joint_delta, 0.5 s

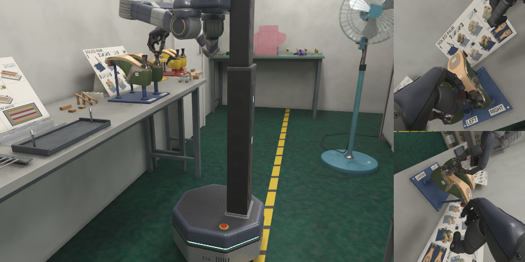R joints 68 66 -42 97 97 -100 -77, 460 -314 1124, 50 0 -86, 0 100 0, 23, tips 16 21 106, 17 73 108, 6 44 74, -10 40 66, -21 39 60. L joints -14 107 -88 94 70 -109 103, 375 -107 1104, 5 11 -99, -100 -5 -5, 19, tips 15 -29 125, 24 -63 126, 7 -64 125, -10 -43 56, -22 -42 51. Torso joints 601. Base. Camera -371 1422 1203, 31 -89 -32, -95 -32 -3

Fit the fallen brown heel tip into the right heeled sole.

R500500500500500500500501t500500500i500500500m500500500r500500500l500500500 L500496496502497502503485t502485496i499508498m499505498r500501500l500500500 B500500500
